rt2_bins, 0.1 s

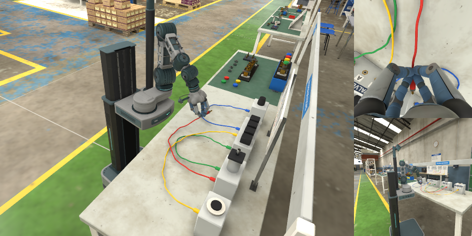R 390 144 96, 36 16 -92, -28 96 6, 1, tips 0 -8 154, 13 0 158, 0 12 157, -11 0 158. Base. Camera 919 -820 866, -47 65 -60, 77 64 8

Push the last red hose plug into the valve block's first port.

0 138 122 128 134 128 109 255 128 128 128 128 128 128 128 128 128 128 128 128 128 128 128
